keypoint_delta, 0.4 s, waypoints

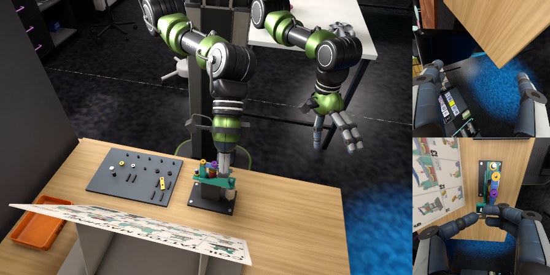R 47 497 385, 2 100 -5, 12 4 99, 8, tips 0 -13 128, 12 11 129, -12 13 130. L 343 525 480, 20 72 -66, -21 69 69, 126, tips 0 75 145, 12 -74 147, -12 -74 147. Base. Camera 1533, 1 72 69, 100 -1 0

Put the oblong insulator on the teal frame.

R498503500501499504500499495t500502499i500501500m500497499 L500500500i500500500m500500500 B500500500
